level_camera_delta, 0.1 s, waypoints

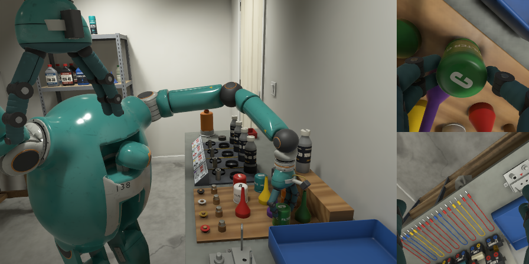R -179 80 358, 0 100 0, 50 0 86, 126, tips 0 -75 146, 12 74 147, -12 74 147. L 248 498 745, 0 100 1, -80 1 -60, 47, tips 0 32 145, 12 -31 147, -12 -32 147. Base. Camera 572, -1 29 96, 100 4 0

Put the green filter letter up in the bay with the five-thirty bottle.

R499500501500500500500 L500477501500500500485t500487497i500511498m500510498 B500499500
